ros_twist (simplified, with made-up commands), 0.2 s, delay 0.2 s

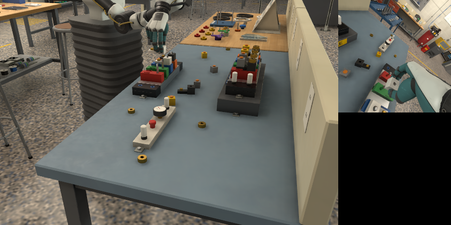R 608 -263 154, 0 0 -100, 33 -94 0, 24, tips 14 26 124, 24 65 125, 6 66 125, -10 43 56, -22 41 51. Base. Camera 1379 -1185 479, -55 70 -46, 79 62 -1

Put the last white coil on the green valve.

twist: {linear: {x: 0.010, y: 0.012, z: -0.070}, angular: {x: 0.05, y: -0.01, z: -0.09}}
gripper: {position: 0.010}
thumb: {thumb_x: 0.000, thumb_y: 0.000, thumb_z: 0.000}
index: {index_x: 0.000, index_y: 0.000, index_z: 0.000}
middle: {middle_x: 0.000, middle_y: 0.000, middle_z: 0.000}
ring: {ring_x: 0.000, ring_y: 0.000, ring_z: 0.000}
little: {little_x: 0.000, little_y: 0.000, little_z: 0.000}
cmd_vel: {linear: {x: 0.000, y: 0.000}, angular: {z: 0.00}}
